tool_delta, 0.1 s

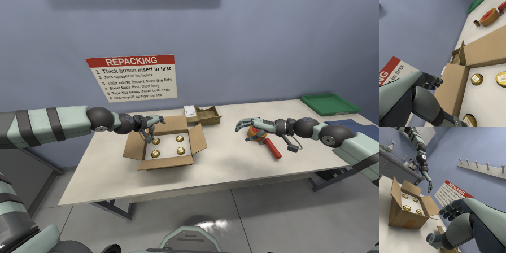R 225 408 344, -55 83 7, -71 -51 49, 46, tips 13 13 104, 18 71 105, 4 72 105, -10 76 102. L -151 446 407, 8 98 19, -46 20 -87, 81, tips 13 11 103, 17 -87 105, 3 -89 106, -10 -90 102. Base. Head 2 46. Camera 647, 0 72 69, 100 0 0

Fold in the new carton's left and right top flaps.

R502517529498505483493t500502500i500495500m500495500r500496500 L479510497507508516500t500500500i500498500m500500500r500501500 B500500500 E500500
